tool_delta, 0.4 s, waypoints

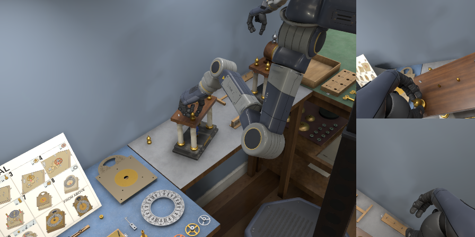R 300 756 1507, 0 100 1, -68 0 73, 28, tips 15 25 125, 24 68 125, 6 68 125, -10 40 66, -21 39 59. L -2 852 1063, 0 100 -1, 98 0 -21, 12, tips 15 -33 123, 23 -60 125, 6 -61 124, -10 -40 64, -21 -39 58. Base. Camera 1889, -4 63 77, 100 7 0

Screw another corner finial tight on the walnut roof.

R501500500500500500501t500500500i500500500m500500500r500500500l500500500 L498500500501500588488t501487496i499504499m500505498r500500496l501499496 B500500500
